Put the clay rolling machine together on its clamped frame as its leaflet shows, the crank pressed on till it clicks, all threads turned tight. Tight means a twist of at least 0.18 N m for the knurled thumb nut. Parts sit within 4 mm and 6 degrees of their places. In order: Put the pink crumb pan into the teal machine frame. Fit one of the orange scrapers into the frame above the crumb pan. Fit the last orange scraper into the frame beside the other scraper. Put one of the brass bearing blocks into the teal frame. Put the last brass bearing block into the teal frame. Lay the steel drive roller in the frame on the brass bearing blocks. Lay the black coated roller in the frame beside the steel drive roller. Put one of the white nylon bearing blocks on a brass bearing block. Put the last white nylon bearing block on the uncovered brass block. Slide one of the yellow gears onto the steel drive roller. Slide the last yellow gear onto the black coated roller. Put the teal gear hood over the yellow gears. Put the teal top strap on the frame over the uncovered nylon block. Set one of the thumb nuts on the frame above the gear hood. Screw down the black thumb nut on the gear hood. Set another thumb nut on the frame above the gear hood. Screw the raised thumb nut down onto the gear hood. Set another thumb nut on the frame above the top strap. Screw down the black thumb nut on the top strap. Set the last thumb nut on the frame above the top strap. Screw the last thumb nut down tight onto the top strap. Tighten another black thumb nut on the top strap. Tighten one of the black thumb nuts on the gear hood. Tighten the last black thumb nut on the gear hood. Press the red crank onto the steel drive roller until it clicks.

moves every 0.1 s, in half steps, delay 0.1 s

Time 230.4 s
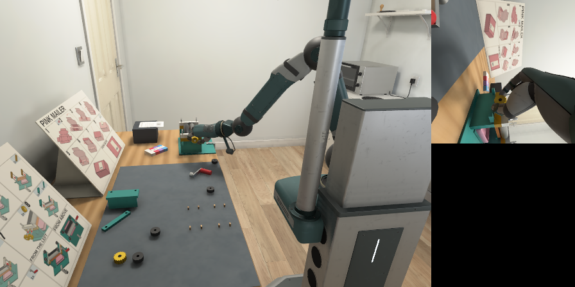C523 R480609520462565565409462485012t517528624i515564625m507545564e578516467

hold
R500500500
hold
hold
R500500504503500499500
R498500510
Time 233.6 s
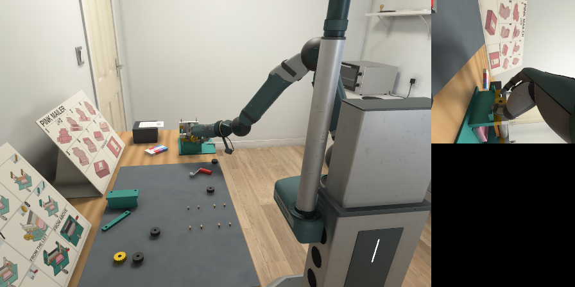C523 R479609522463564567409463485018t518526623i515573625m507545563e577517468

Rt500493501i500496500
R502502501i500496500
Rt497502501i500495500m499499511
Rt497509500i501488500
Rt497510500i501488500
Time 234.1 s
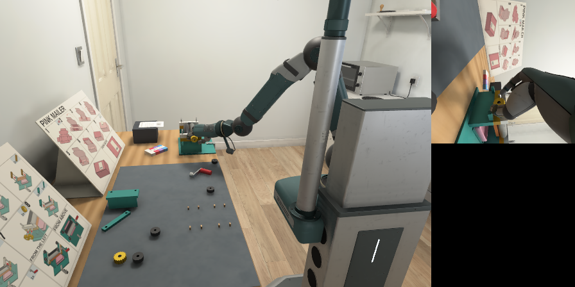C523 R480609521462564567409463484018t518524624i515570626m507544564e578516467

R499500502500500500500t499502499i500497499
Rt500507498i500494498m501500500
Rt500503500i500498500m500500501
R499500497t500502501
Rt500501501i500499501
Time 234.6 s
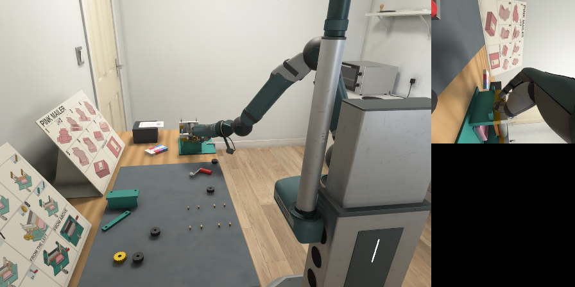C523 R480609522463564567409463485001t516535624i516559625m506543574e578516467

R500500500t500502499i500497499
Rt500509497i501491497m500500497
Rt500501500i500501500m501500500
R500500504i499503501m500500501
R498498510500502500500t499498501i499505502m500500502
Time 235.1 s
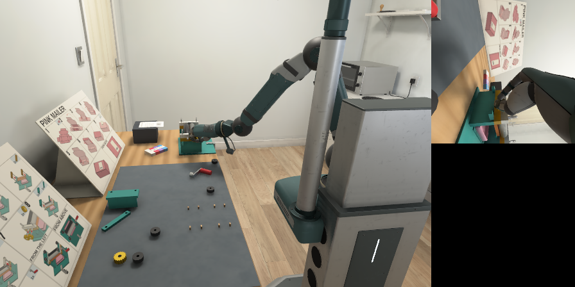C523 R480609521462564567409463485000t516537624i516554624m507544573e578516467

R499500513
R499500513500502500500
hold
hold
hold
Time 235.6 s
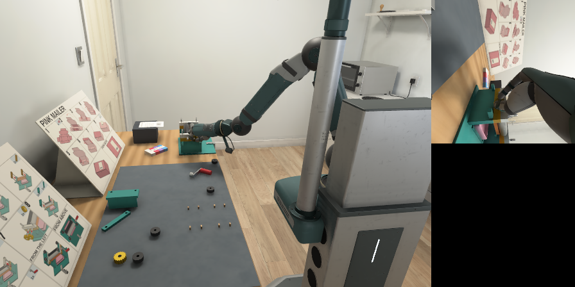C523 R480609523463565567408463486000t515535624i516557626m506544575e577517468

R503488493500498500500
R505472480
R506446478500496500500t500501500
R502426486
R501416489500498500500
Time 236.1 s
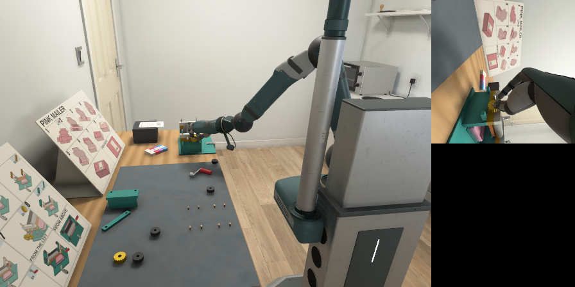C523 R480603521462564566409463484000t515535624i516558626m506544575e582514465

R501418489
R500444491
R500474496
R500492500500500500500
hold
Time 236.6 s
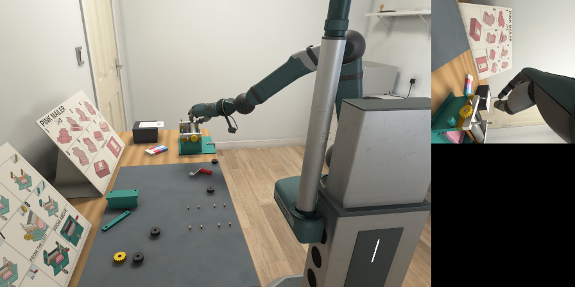C523 R481587518461565566409463483000t515536624i516558626m506544575e593512459

hold
R499500502
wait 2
R538500480
R575500462
R594496451
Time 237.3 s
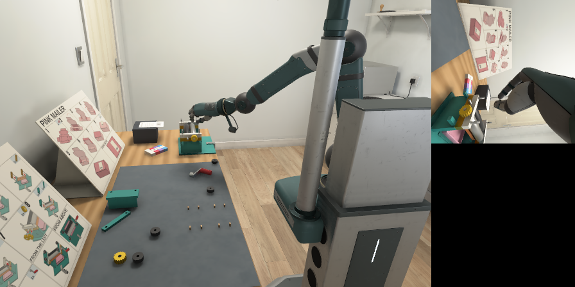C523 R485586516461565566409463483000t515536624i516558626m506544575e600511456

R585500456
R552502474
R520502490
R502502501
hold
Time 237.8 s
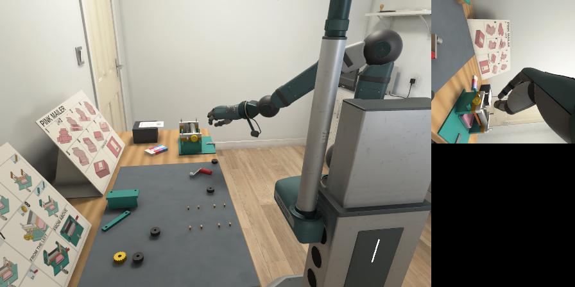C523 R500586508461564566409462483000t515536624i516558626m506544575e612511450

R502498501500500500500
R500500500
B496500499
B485500499
B469500499
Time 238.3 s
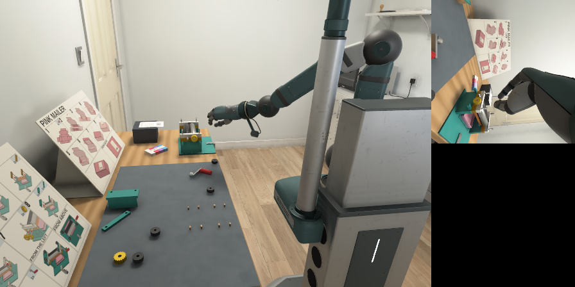C523 R500586508461565566409463483000t515536624i516558626m506544575e612511449

R501498494 B455500499
B446500499
B445500499
B450500499
B460500499
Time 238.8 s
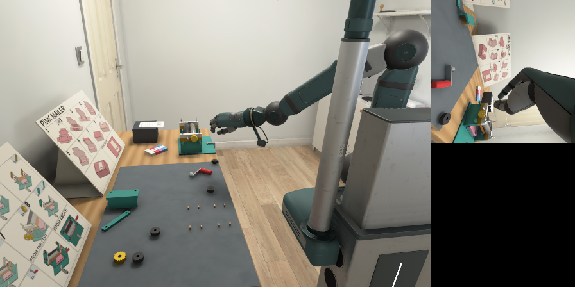C523 R503586485461564566409463483000t515536624i516558626m506544575e615511427

B475500500
B489500502
B489500512
B477500528
B461499545
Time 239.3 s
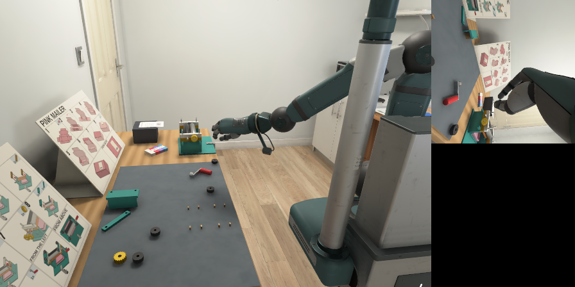C523 R504587472461565565409463482000t515536624i516558626m506544575e617511413

R501496494 B449497557
R501498498 B442497565
B441497565
R501500498 B444497562
R499500502500500500500 B451497555
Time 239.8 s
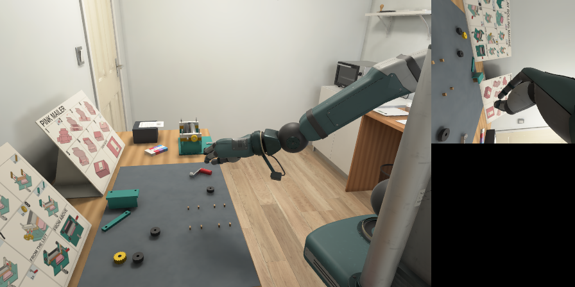C523 R498586416446564555416463461000t515536624i516558626m506544575e622511383

R500500500 B462498541
B477499525
B492500510
R497502505 B500500508
B501500516
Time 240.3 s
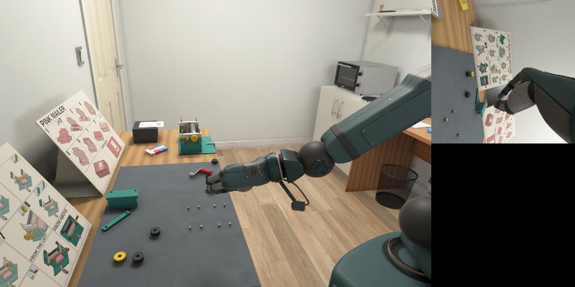C523 R500586389441564549420463452000t515536624i516558626m506544575e626511373

B500500529
R502498496 B500500541
B500500550
B500500558
B500500565
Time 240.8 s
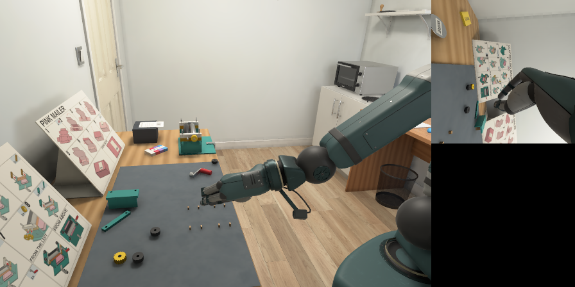C523 R498586376436564541426463444000t515536624i516558626m506544575e625511373

B500500571
R500500500 B500500576
R501500498 B500500579
B500500581
B500500581
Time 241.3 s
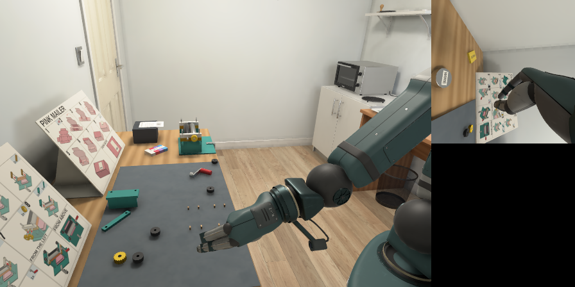C523 R498586341427564523444463426000t515536624i516558626m506544575e621511373

B500500580
B500500577
B500500572
B500500567
B500500560
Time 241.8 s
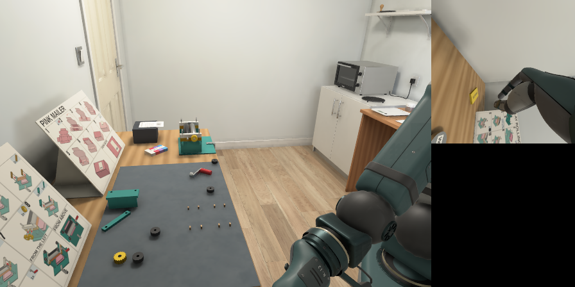C523 R509586306424564501467463413000t515536624i516558626m506544575e618511371

R500500500 B500500551
B500500542
B500500532
B500500522
R499500502 B500500511
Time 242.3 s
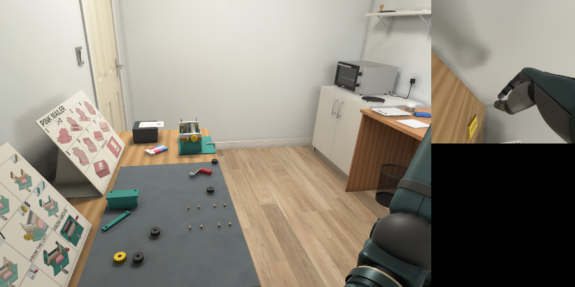C523 R522586285425564487484463409000t515536624i516558626m506544575e616511369

hold
hold
R479500512493510490500t500498500i500502500 B500500500
R457500526486520482500t500486500i499514500
R446498530482524478500t500480500i499519500
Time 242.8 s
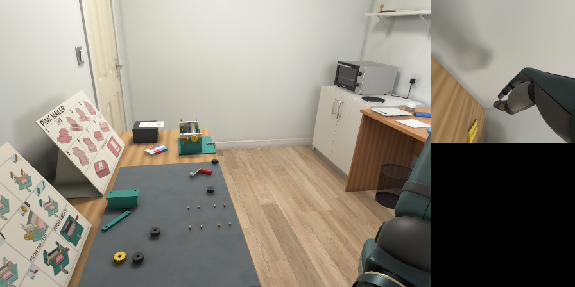C523 R521586285426566487482462410000t515536624i516558626m506544575e616511369

R447498533481524480500t500483500
R446498535481524480500
R446500535481524480500
R445500536481526480500
R446498539482526483500
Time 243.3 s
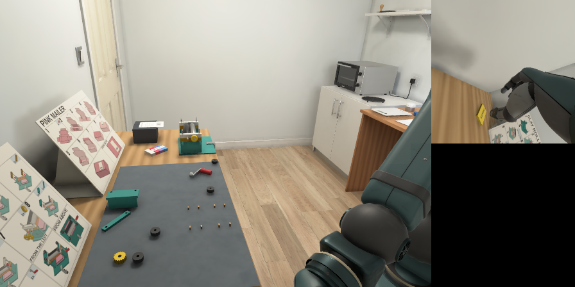C523 R508587293438578490454453424028t515517624i515577626m506544575e612510365

R449500542481526484500
R449500542479526484500
R450498545479526484500
R451498548480526486500
R450498550480526486500
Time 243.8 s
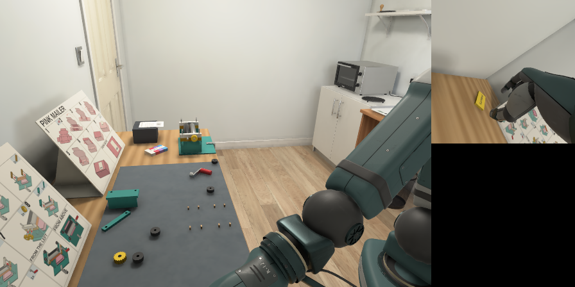C523 R495587303449585487431450447029t515516624i515577626m506544575e607511362

R450500550478526485500
R452500550477526487500
R455500554479526488500
R457498555479526488500
R456498557476526489500
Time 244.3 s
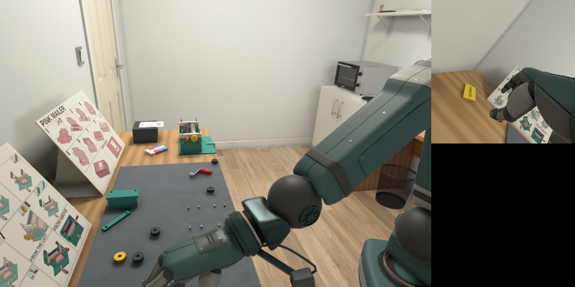C523 R481587316457588480414453479029t515516624i515577626m506544575e600511361

R459500560478528490500
R460500563478528490500
R461500564477528492500
R462500566477528492500
R464502567477528492500
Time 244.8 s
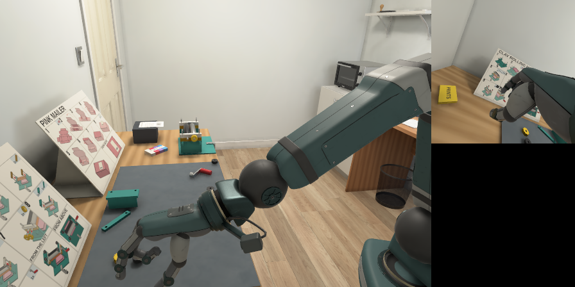C523 R472587330459587473409460507029t515516624i515577626m506544575e596512361

R464506567477528493500
R466512568478528494500
R469520572478528494500
R472528573478528494500
R474536574478528496500
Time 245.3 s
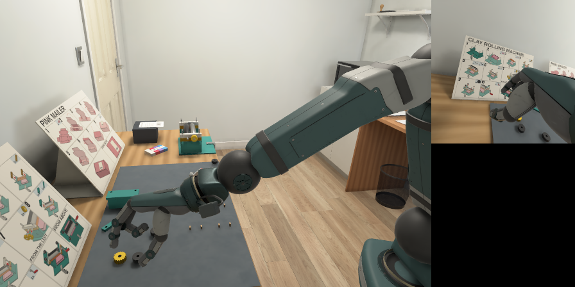C523 R462590348457583464413472540029t515516624i515577626m506544575e587514363

R477546578478528496500
R478550580478530496500
R478550580477530498500
R479552578477528498500
R479552578477528498500
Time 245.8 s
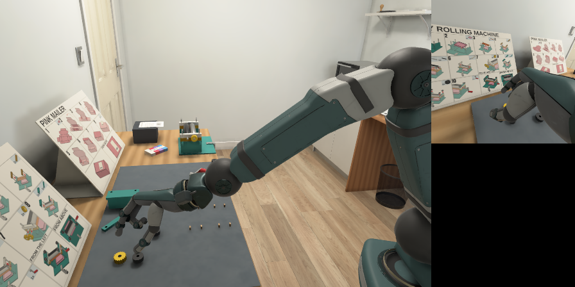C523 R456601366450577459425486564029t515516624i515577626m506544575e578517366

R482550576478528499500
R488532554487518500500
R494514526494508499500
R499504511
hold
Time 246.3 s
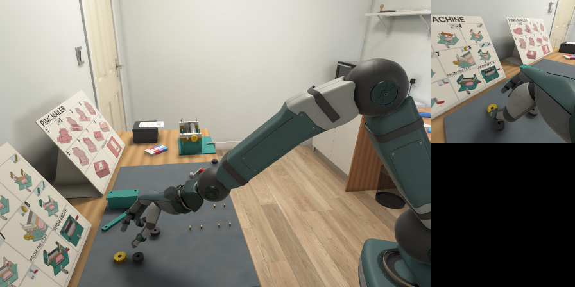C523 R452611380443571457438498578029t515516624i515577626m506544575e569522371

hold
R500498500500500500500
hold
hold
R484520488500498500500t500505500i500495500
R469538477500494500500t501506499i501494499m500500499
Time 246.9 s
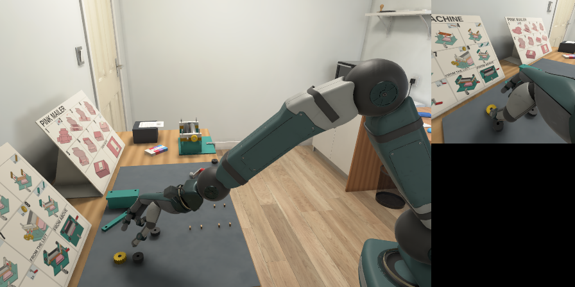C523 R451612380444571457438498578028t515517624i515576626m506544575e567523371

R469546477t500505500i500496500
R483540485t501506499i501494499
R493536492500498500500t500499500i499500500
R496532498t500499500
R500518500i500502500
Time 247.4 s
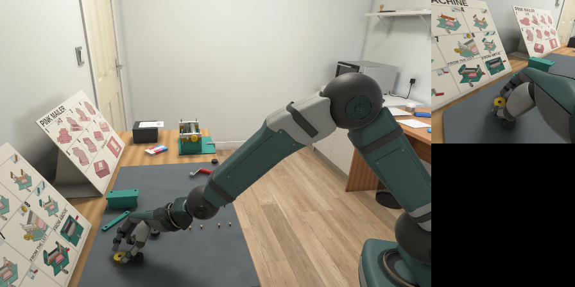C523 R446622376445571456436498576019t515523624i515571625m506544574e560528371

R502506501i500501500
hold
Rt499505500i500495500
Rt499511500i500489500
Ri500489500
Rt499502500i500498500
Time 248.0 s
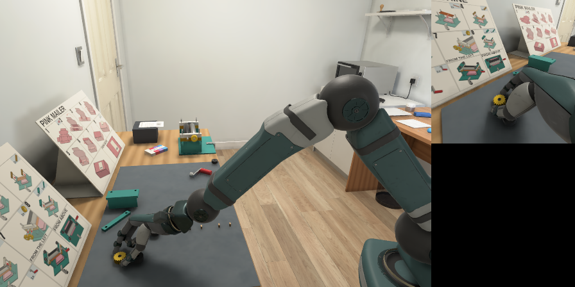C523 R446623376445571456436498576017t516524624i515568625m506544574e559528371

Rt499506498i501495498m500500499
Rt500511496i502490496m500500497
Rt500514496i502487496
Rt500515496m500500497
Rm500500497
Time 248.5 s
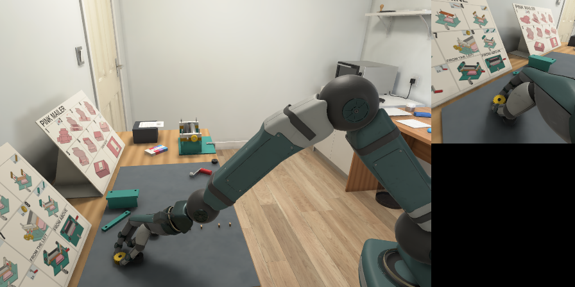C523 R446623376445571456436498576011t517527624i516564625m506544572e559529371

Rm500500497
Rt499511497i501490497m500500497
R499496502i501491498m500500497
R499474502t499506499i500495499m500500497
R500448500t500505499i501496499m500500497
R501432498m500501498
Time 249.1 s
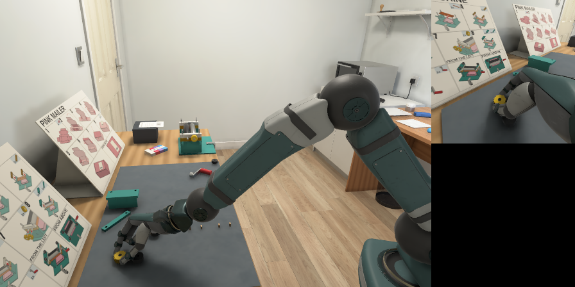C523 R446620376445571456436498577011t515528624i515565625m507544566e562526370

R500428500i501495499
R500420500
R500410500
R500404500
R500408500
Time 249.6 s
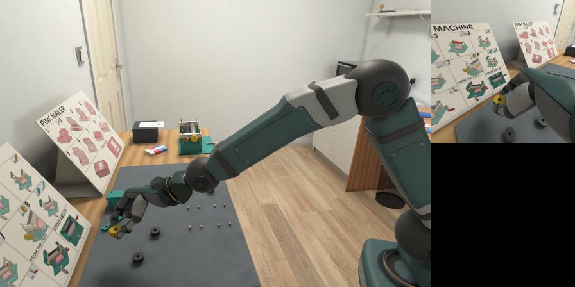C523 R446601376445571456436498577012t515528624i516565625m507545564e570521369

R500436500
R500470500
R498492499
hold
Rt502506499i501494498
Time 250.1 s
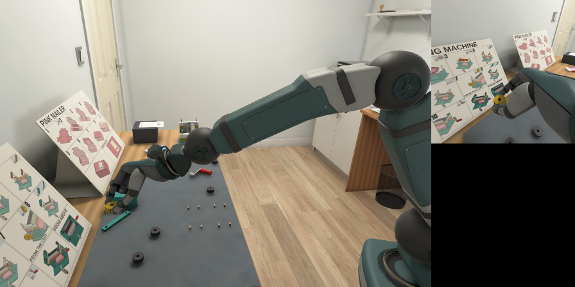C523 R446587376445571456436498576012t515528624i516565625m507545564e576518369

hold
hold
R493498534514496498500
R483498569529492494500
R477498586536488490500
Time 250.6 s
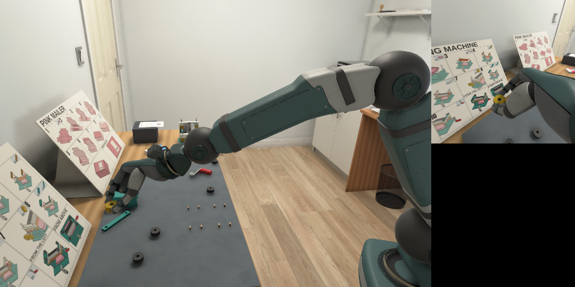C523 R445587379446573458435495576012t517528624i516565625m507545564e575518369

R478498585535488487500t500507499i500493499
R480496586535488487500t501509498i501491498m500500499
R482496586534488489500t501510498i501490498
R485498588532488488500t501512497i502488497
R491498591533486487500t501513496i502487496m500500499
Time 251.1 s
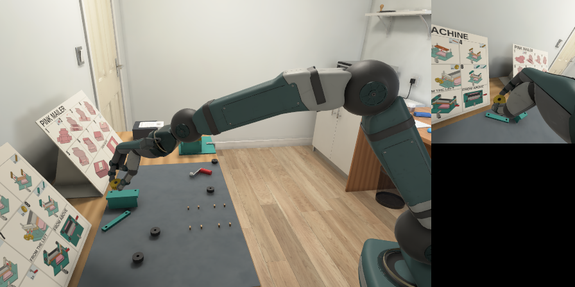C523 R440587404459589480424479562011t517528624i515565625m507545564e566524377

R496498593533486487500t501514496
R501498593531486486500
R504498595532486484500i502487496
R506500596532486484500
R510500597530486483500
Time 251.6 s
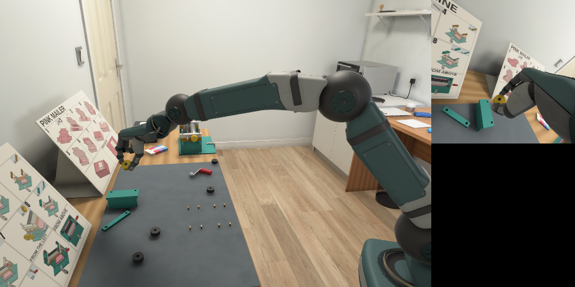C523 R440587426473596501415475546011t517529624i516564625m507545563e561529384

R512500596530486483500
R516500594530484483500
R522500594529484480500
R528500595529484480500
R533500595527484480500
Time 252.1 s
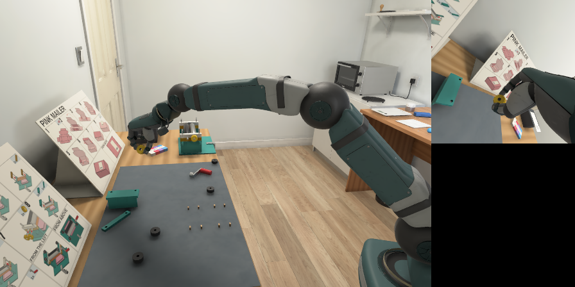C523 R444587452487596525406480527011t517529624i516564625m507545563e557536393

R536500594527484480500
R536500594527484480500
R537500595525482479500
R541502592524482476500
R549502589524482476500
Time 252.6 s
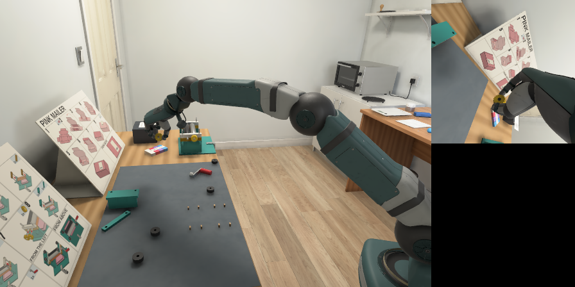C523 R453586478499588547401494509011t517529624i516564625m507545563e555544403

R554502587524482478500
R557502586524482478500t501511497i501489497
R558502584523482475500t501509498i501490497
R559504585521480474500t500505499i500494499
R557508582520482476500
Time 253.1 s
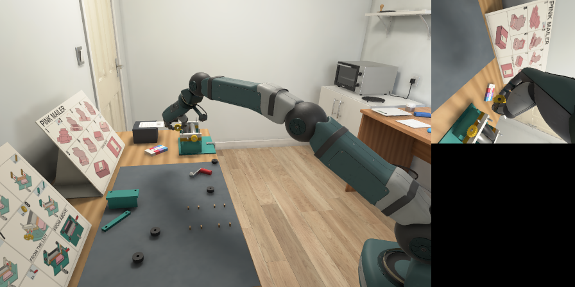C523 R467587501508576565402516493011t517529624i515564625m507545563e556552413

R538528564515488483500t500506498m500500501
R516548545509492491500t500505499
R498562528
R493566519501500498500
R491566515t500506499i501494498m500500501
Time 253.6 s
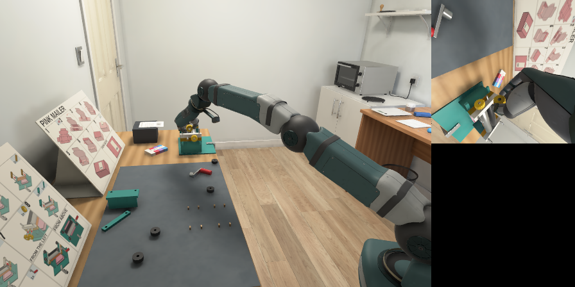C523 R475596516510567574406530486012t517528624i515565626m507545563e556563421

R490562513
R491542509
R496520505
R497506501
hold
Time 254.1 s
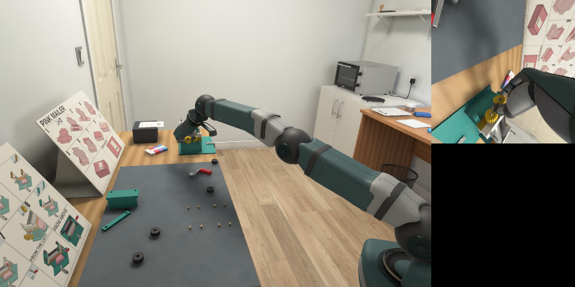C523 R473608519511567574406531486012t517528624i515565625m507545564e554573423

hold
R500500500
hold
hold
R502500486
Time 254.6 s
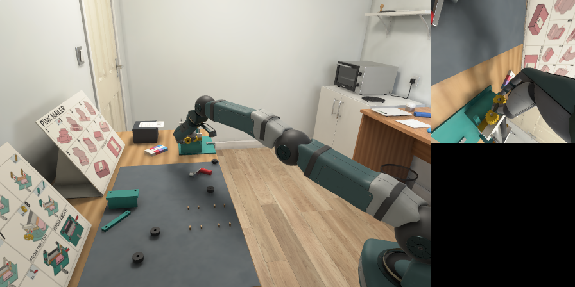C523 R472609519510567574406531486012t517528624i515565625m507545564e554574423

R507500475500498500500
R520496476t500507498i501493498
R531500486500502500500t500506499i501494499
R537500495500504500500t499507498i501493498
R536498499500504500500t500506499i501494499
